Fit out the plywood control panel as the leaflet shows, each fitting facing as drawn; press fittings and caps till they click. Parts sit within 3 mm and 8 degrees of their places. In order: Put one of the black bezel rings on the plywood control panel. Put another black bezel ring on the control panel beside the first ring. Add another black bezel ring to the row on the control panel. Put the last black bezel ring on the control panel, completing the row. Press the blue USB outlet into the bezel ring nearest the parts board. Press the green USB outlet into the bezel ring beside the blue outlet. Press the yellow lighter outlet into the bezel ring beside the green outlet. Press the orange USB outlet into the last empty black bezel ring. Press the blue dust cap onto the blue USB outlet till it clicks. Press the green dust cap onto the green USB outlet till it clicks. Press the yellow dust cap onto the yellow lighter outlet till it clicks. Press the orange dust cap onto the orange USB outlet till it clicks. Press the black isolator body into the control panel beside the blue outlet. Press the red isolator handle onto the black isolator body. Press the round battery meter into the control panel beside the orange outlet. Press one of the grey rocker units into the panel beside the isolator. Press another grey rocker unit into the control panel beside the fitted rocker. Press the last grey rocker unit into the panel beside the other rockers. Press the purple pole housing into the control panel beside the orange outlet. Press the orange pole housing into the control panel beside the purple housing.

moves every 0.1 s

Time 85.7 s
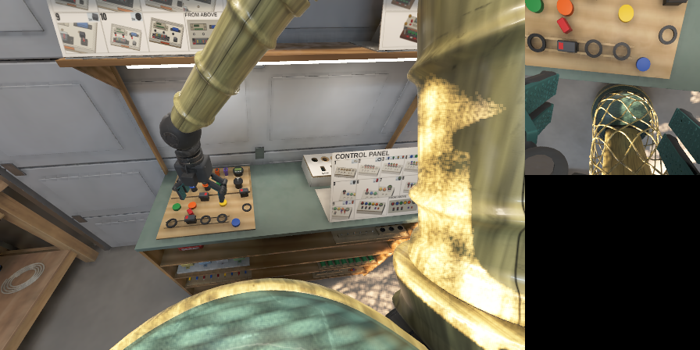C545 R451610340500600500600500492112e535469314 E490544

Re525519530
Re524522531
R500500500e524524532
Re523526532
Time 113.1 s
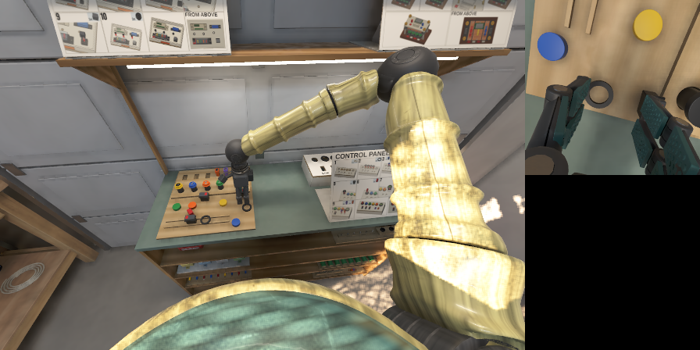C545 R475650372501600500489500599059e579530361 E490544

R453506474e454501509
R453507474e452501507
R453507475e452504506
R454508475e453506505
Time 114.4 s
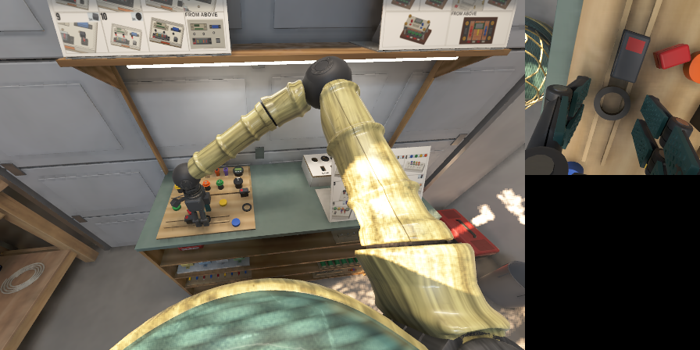C545 R437658352500600500489500599059e537536365 E490544

hold
R501500500
hold
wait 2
R500504500
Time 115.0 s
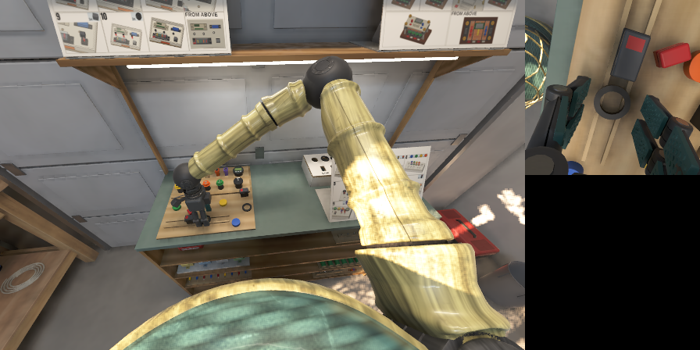C545 R437658352500600500489500599059e537535365 E490544

R500508500
R500509499
R500507500
hold
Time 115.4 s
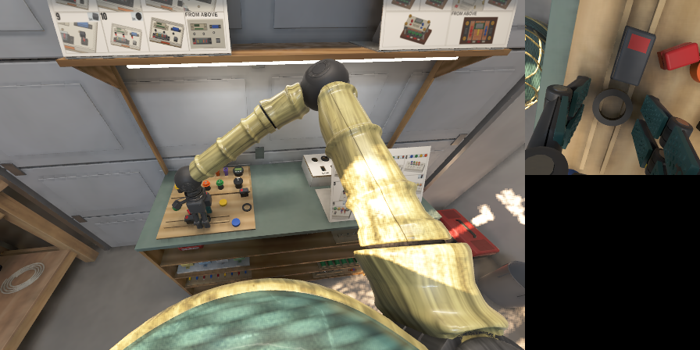C545 R437661352500600500489500599059e536537366 E490544

hold
R500500500500500500472
hold
hold
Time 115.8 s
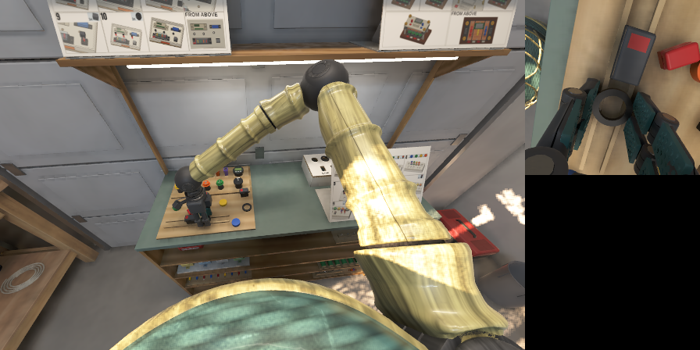C545 R437662352500600500489500599040e536537366 E490544

hold
R500499499
R500495499
R502491501
R509489505
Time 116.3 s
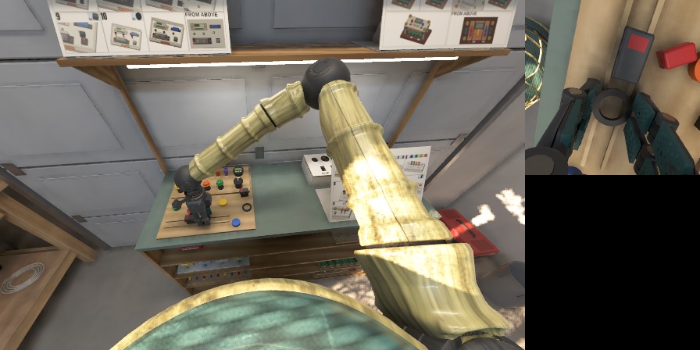C545 R437660352500600500489500599040e537536365 E490544

R518488509e522494500
R530488515e533494500
R539489521e542493499
R545490524e549495498
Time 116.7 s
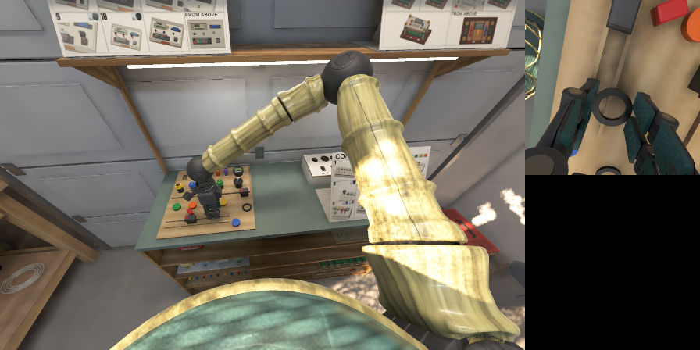C545 R447655357500600500489500599040e551532365 E490544

R547491525e550495496
R547492525e549495494
R547493524e547497492
R547493525e547499491
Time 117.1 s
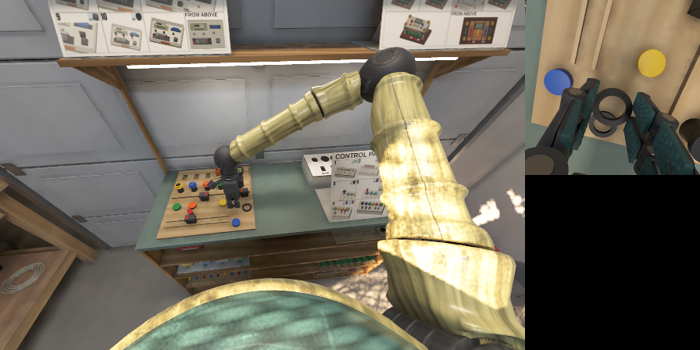C545 R470651369499600500489500599040e572531362 E490544

R547493526e546499489
R547493525e545499488
R547494524e543501487
R547494525e543501485
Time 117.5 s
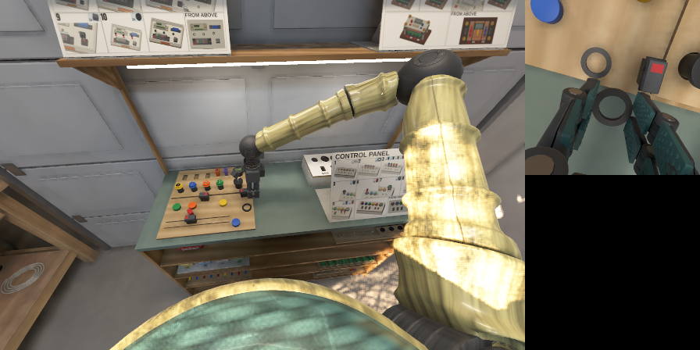C545 R491649379499600500489500599040e593531357 E490544

R547495525e541503484
R547494525e539503483
R547494524e537504483
R547494524e537505482
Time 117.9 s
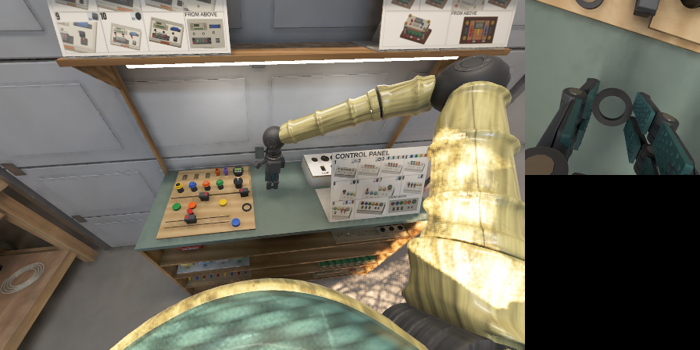C545 R509647389499600500489500599040e610533349 E490544

R547495525e532505483
R548496525e532506482
R548496524e530507482
R547495524e527507483
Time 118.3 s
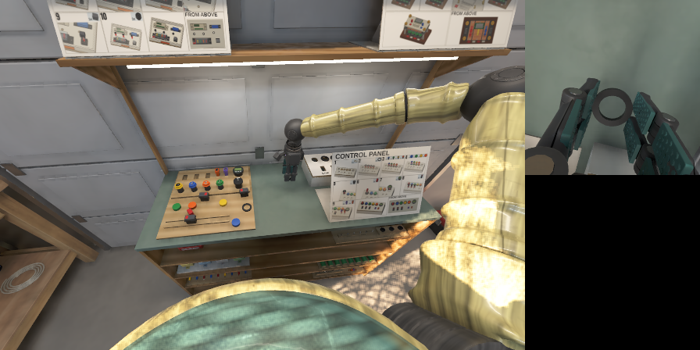C545 R533644400499600499489500599040e624536341 E490544

R547495524e525508484
R547496525e523507484
R547497524e521507485
R548496524501500499500e519507486
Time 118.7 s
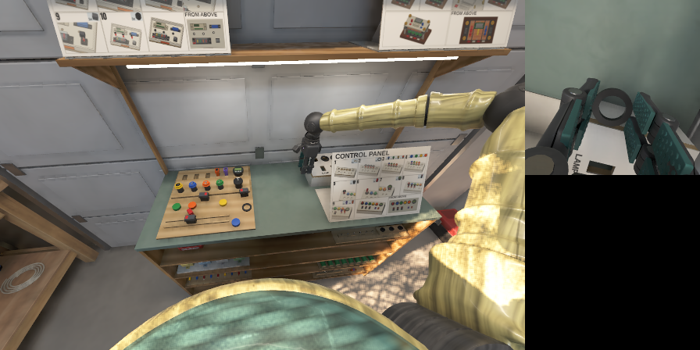C545 R554643411500600499489501599040e635540334 E490544

R548496524e517507487
R547497523e515508488
R547497523e513508490
R548498524e511509492
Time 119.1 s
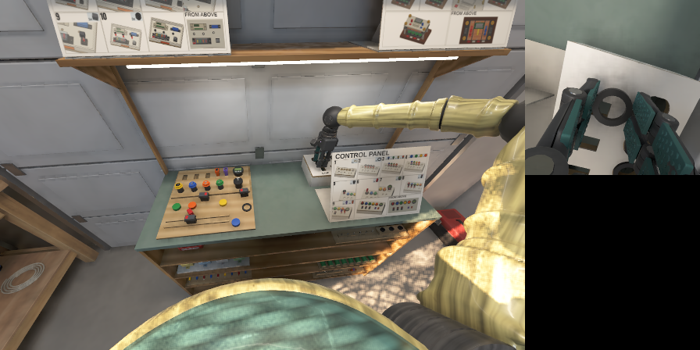C545 R575642421500600500489500599040e641543329 E490544

R548498523
R548499523
R547500523
R545502521e505510498
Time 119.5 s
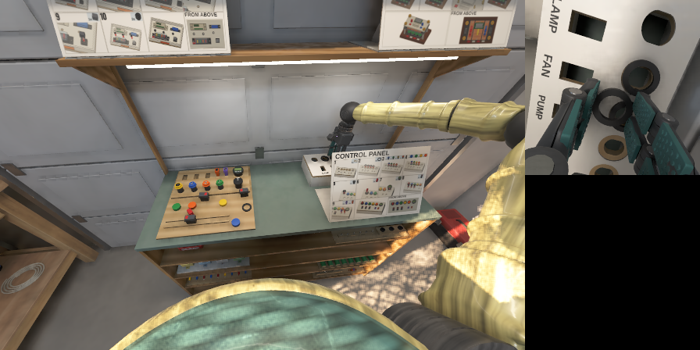C545 R596641431500600499489501599040e644546327 E490544

R541503519
R531506514
R518507508
R507505503
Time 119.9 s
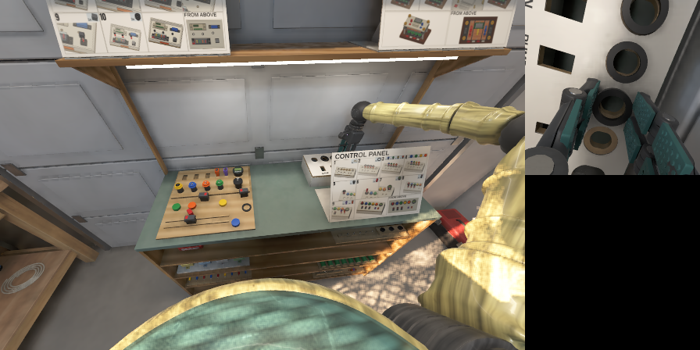C545 R610644436500600499489501599040e645550328 E490544

R501500500501500500500
hold
hold
hold
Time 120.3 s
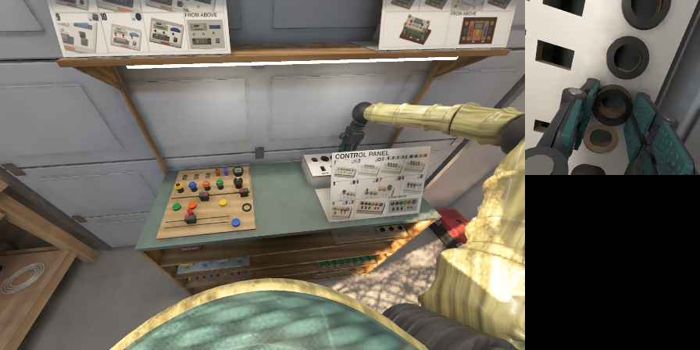C545 R611644437500600500489500599040e645550327 E490544

hold
hold
R498499500
hold
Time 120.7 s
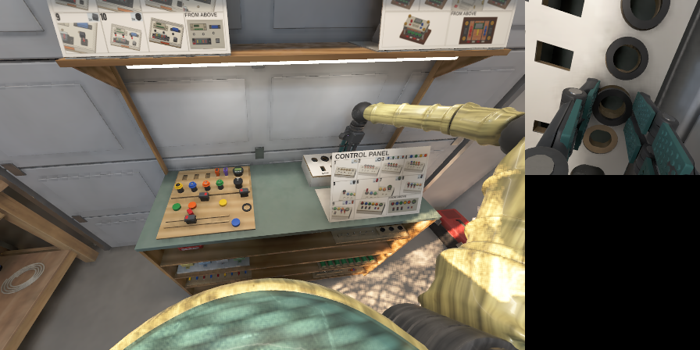C545 R610644437500600500489500599040e645550328 E490544

hold
hold
hold
R499501499
R499502499
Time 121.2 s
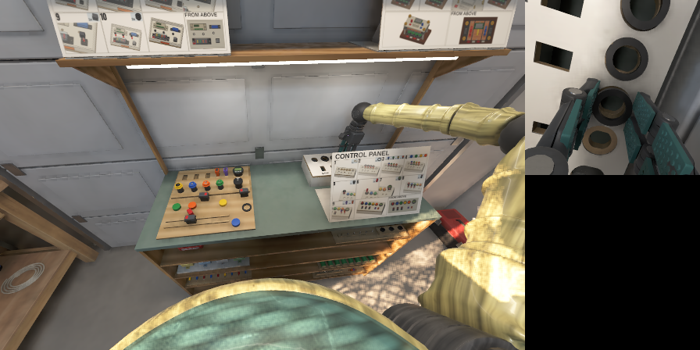C545 R610645437500600500489500599040e645550328 E490544

R499504499
R499504500
R499505500
R499503500
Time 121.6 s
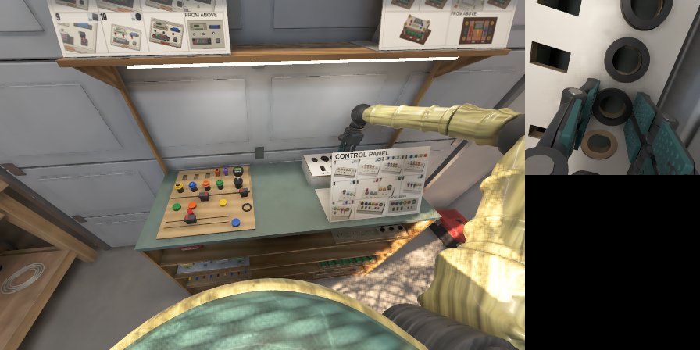C545 R610646437500600500489500599040e645551328 E490544

R499499500
hold
hold
hold
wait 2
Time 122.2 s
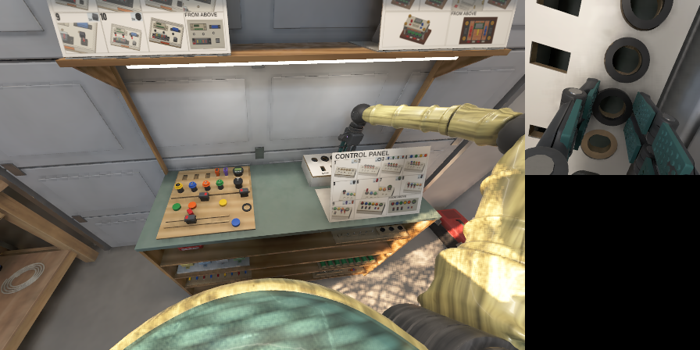C545 R610646437500600500489500599040e645550328 E490544

R500499499500500500515
hold
hold
hold
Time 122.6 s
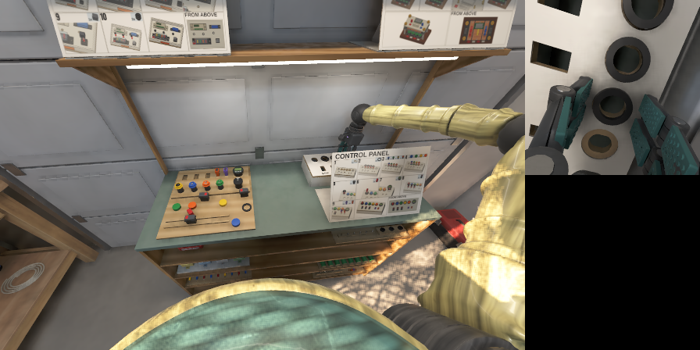C545 R610646437500600500489500599056e645550328 E490544

hold
R499496500
R499491500
R492488497
R483488492
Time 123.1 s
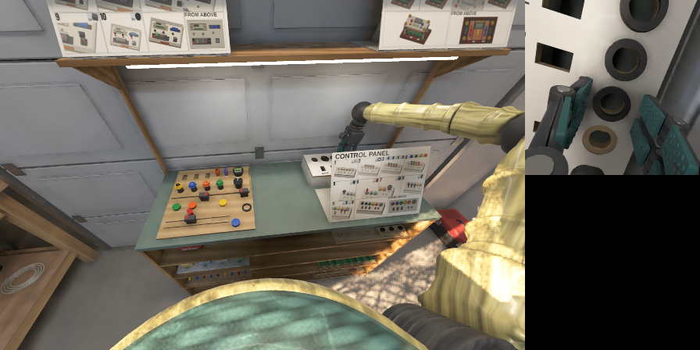C545 R609643436500600500489500599056e645549327 E490544

R470490487
R457492482e498493500
R450494478
R449496477500500500504
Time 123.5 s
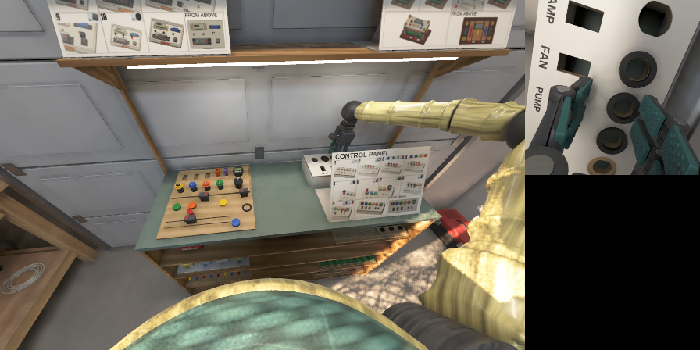C545 R593640429500600500489500599056e644545327 E490544

R449497476e492491505
R448498475e490492507
R449499475e488491509
R449499475e486490510
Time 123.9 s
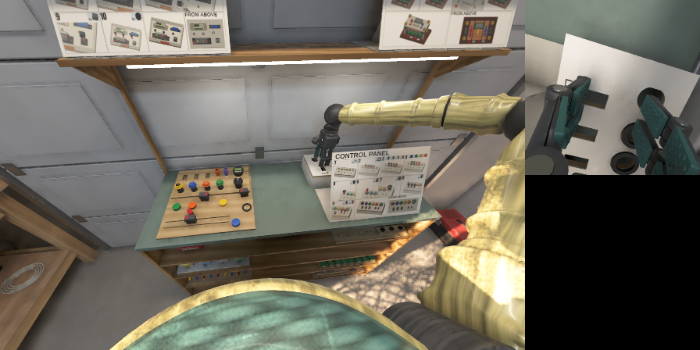C545 R571639419501600501489499599060e640541330 E490544

R449500474e484492512
R450501474e483492512
R450501473e480491514
R450502473e478491515
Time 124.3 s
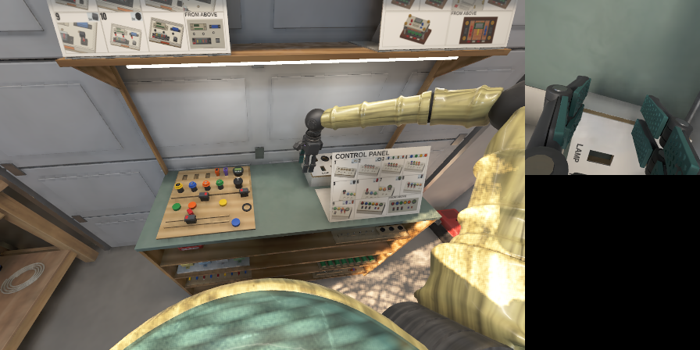C545 R552640410501600501489499599060e632536335 E490544

R451503473499500500500e477492516
R451504472e475492516
R451504472e474492516
R451505472e471493517
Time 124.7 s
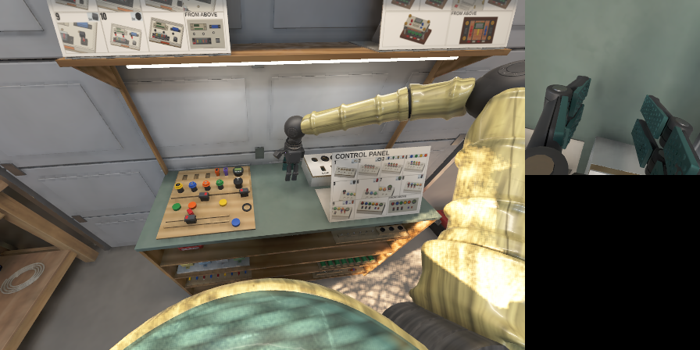C545 R528641397501600501489499599060e621533342 E490544

R452506472e468493518
R452508472e466494518
R452509472e464495518
R453510472e462497518
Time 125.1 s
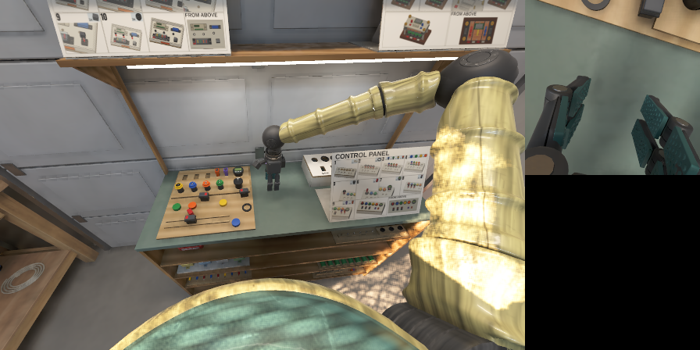C545 R507645385501600501489499599060e606530350 E490544

R453512471e460499518
R454515471e458501517
R457519473e458506517
R462523476
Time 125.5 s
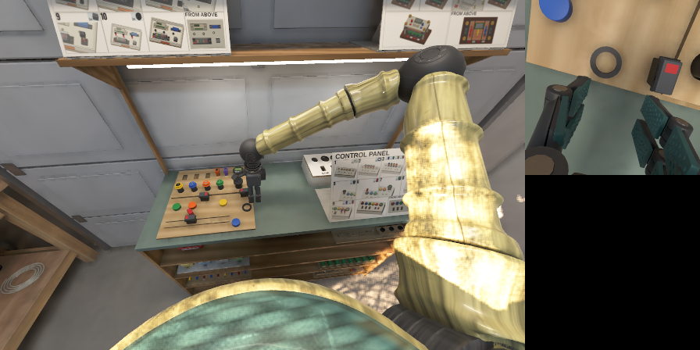C545 R487651373501600501489499599060e588530358 E490544

R473523483
R486521491
R495513496
hold
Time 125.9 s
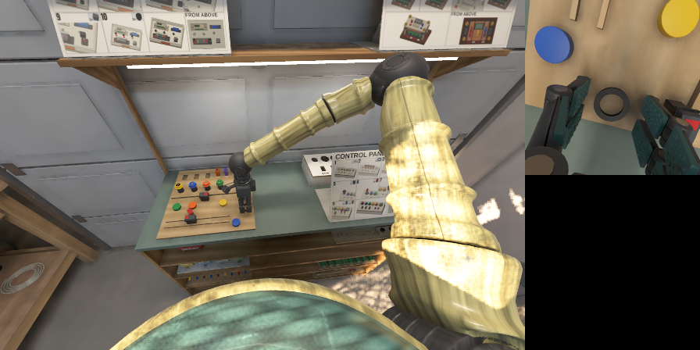C545 R479660368501600500489500599060e577533362 E490544

R500500500
hold
hold
hold
R501500500
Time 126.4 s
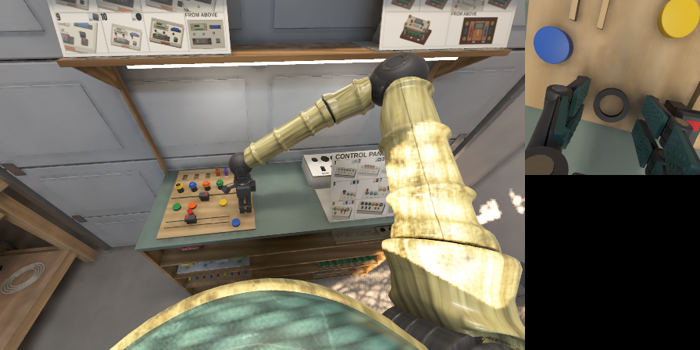C545 R479660368500600501489500599060e577533362 E490544

R501500500
R501500500
hold
hold
